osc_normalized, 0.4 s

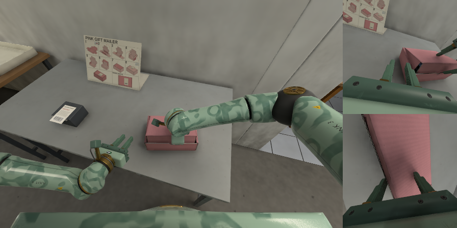R 431 -25 894, 34 -1 -94, 94 -1 34, 72. L 396 191 916, 89 -29 -35, -29 -96 6, 28. Base. Head 0 52. Camera 116 0 1446, 62 0 -79, 0 -100 0

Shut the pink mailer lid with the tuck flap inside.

[-0.069, 0.000, -0.034, 0.002, 0.383, 0.002, -0.53, 0.000, 0.000, 0.000, 0.000, 0.000, 0.000, 0.48, 0.000, 0.000, 0.000, 0.000, 0.000]
